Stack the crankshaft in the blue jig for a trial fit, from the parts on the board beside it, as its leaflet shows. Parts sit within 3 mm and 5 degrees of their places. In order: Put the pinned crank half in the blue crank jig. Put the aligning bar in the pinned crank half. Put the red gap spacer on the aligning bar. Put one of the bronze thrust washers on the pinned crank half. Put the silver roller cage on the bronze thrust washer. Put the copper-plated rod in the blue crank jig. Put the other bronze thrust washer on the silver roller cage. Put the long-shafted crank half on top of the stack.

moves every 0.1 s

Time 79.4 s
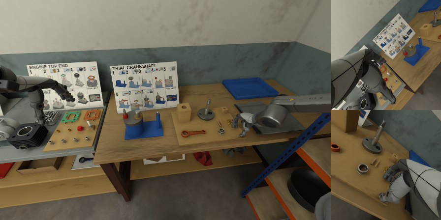C542 R601650375500600500488500599046t513520634i526582635m507582635r489543572e637541296 L409578338500600500484500401104t509510633i525388635m506387635r489387631e345548248

R500482498
R500479498
R500481499
R499487499
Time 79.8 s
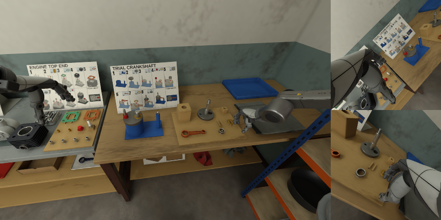C542 R601643375500600500488500599046t513520634i526582635m507582635r489543572e638537293 L409578338500600500484500401104t509510633i525388635m506387635r489387631e345548249

R499493499
hold
hold
R493498499
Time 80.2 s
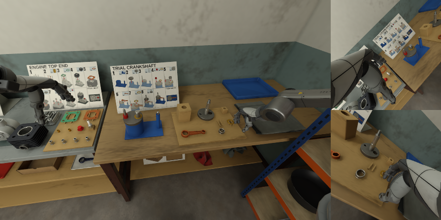C542 R601642375500600500488500599046t513520634i526582635m507582635r489543572e638536292 L409578338500600500484500401104t509510633i525388635m506387635r489387631e345548249

R485496499
R474494500501499500500
R465492501
R461493501
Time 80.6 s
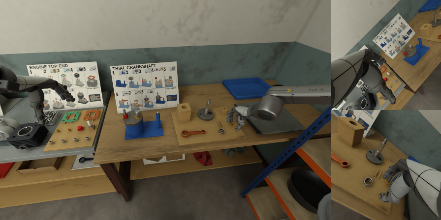C542 R589640376500600501488499599046t513520634i526582635m507582635r489543572e637537295 L409578338500600500484500401104t509510633i525388635m506387635r489387631e345548249

R462495500
R474502500
R486508499e493505512
R496507499e496503507
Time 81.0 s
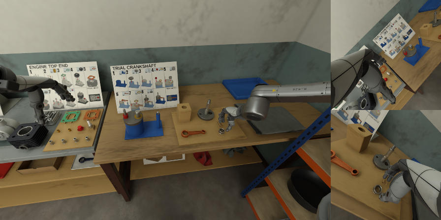C542 R580641376500600500487500599046t513520634i526582635m507582635r489543572e634539301 L410578338500600500484500401104t509510633i525388635m506387635r489387631e346547249

Re497501505
R500499499
hold
R500500499
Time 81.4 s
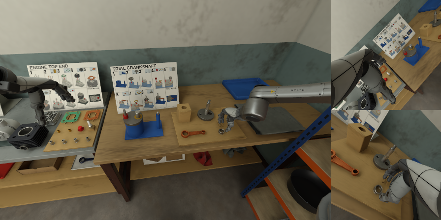C542 R580642376500600500488500599046t513520634i526582635m507582635r489543572e633540302 L410579338500600500484500401104t509510633i525388635m506387635r489387631e346548249

R500505499
R500512499
R500517499500500501500
R500518498
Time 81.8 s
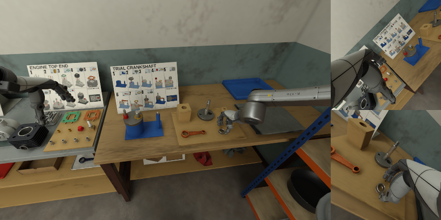C542 R580648376499600500487500599046t513520634i526582635m507582635r489543572e633542303 L410578338500600500484500401104t509510633i525388635m506387635r489387631e346548248

R500515498
R500511499
R500505499
hold
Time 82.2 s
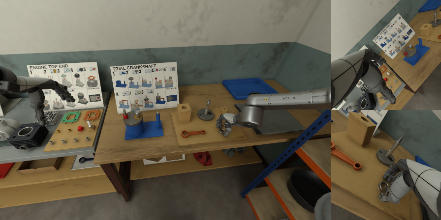C542 R580652376499600500487499599046t513520634i526582635m507581635r489543572e632546305 L410578338500600500484500401104t509510633i525388635m506387635r489387631e346548248

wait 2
Rt501503500i500497500m500497500
Rt501505500i500495500m500496500
Ri500495500m500496500
Rt501504500i500495500m500496500
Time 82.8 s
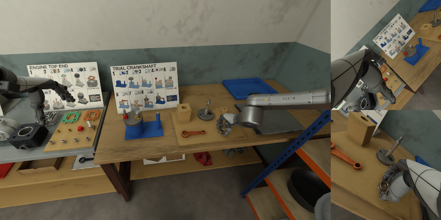C542 R580652376499600500487500599037t514524634i526577635m507578635r489543572e632546305 L410578338500600500484500401104t509510633i525388635m506387635r489387631e345548248

Rt501504500i500495500m500496500
Ri500495500m500496500
Rt501504500i500495500m500496500
Rt501504500i500495500m500496500
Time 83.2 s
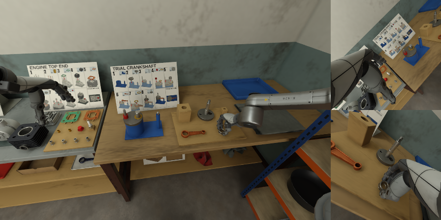C542 R580652376499600500487500599028t515527634i526572636m507573635r489543572e632546305 L410578338500600500484500401104t509510633i525388635m506387635r489387631e346548248

Ri500498500m500496500
Rt500499500i500500499m500496500
Rm500495500
Rt500505499i500496499m500499499
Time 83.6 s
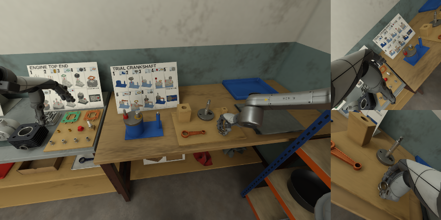C542 R580652376499600500487500599027t515526634i526571635m507569635r489543572e632546305 L410578338500600500484500401104t509510633i525388635m506387635r489387631e346548248

Rt501512498i499494500m500498499r500501497
Rt501513498r500500497
Rt501512498i499494499m500497499r500500497
Rt501512497i499493498m500496498r500500497
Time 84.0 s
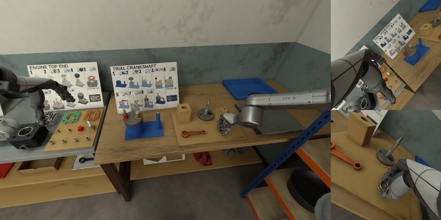C542 R580652376499600500487500599025t515529634i526571636m507570635r489543569e632546305 L410578338500600500484500401104t509510633i525388635m506387635r489387631e346548249

R500497499t501511497r500500497
R500492499t501512497r500500497
R495484499t501512497i499492498r500501497
R486476500t501513497m500496499r500501497
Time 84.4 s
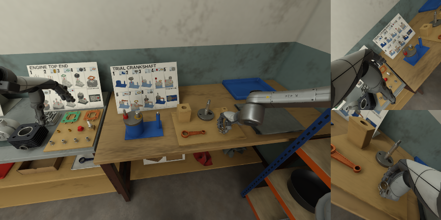C542 R579649376499600500488500599024t515529634i526570636m507570635r489544565e632544304 L410578338500600500484500401104t509510633i525388635m506387635r489387631e345548248

R473474501t501513497r500501497
R460478501t501513497r500501497
R452482502t501514496i498491497m499495498e480499524
R450484502t501515496m499494498r500501498
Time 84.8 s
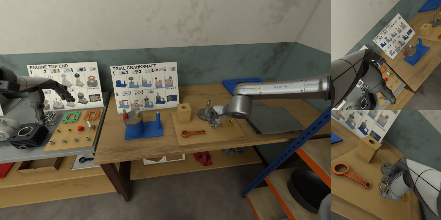C542 R561638377499600500488499599024t515529634i526570636m507570635r489545561e628541309 L410578338500600500484500401104t509510633i525388635m506387635r489387631e346548249

R449483502t501516496r500502499
R450483501t501515496
R450483501t501515496i499490497
R450483502t501515496
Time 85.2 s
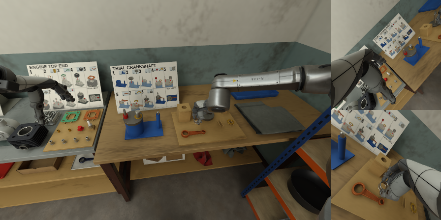C542 R539631378499600500488500599024t515529634i526570635m506569635r489547560e617542320 L410578338500600500484500401104t509510633i525388635m506387635r489387631e346548248

R450484502t501515496
R450483502500499501500t501515496e463497525
R451484501t501515496
R451483501t501515496
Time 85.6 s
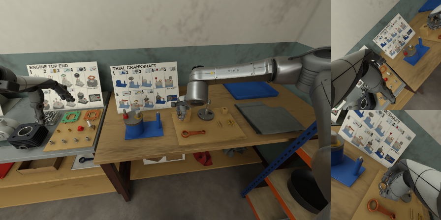C542 R518625380499600500487500599024t515529634i526570635m506569635r489547560e603541331 L410578338500600500484500401104t509510633i525388635m506387635r489387631e346548248

R451484501500500500500t501515496
R450484502t501515496
R450485502t501515496
R450486502t501515496
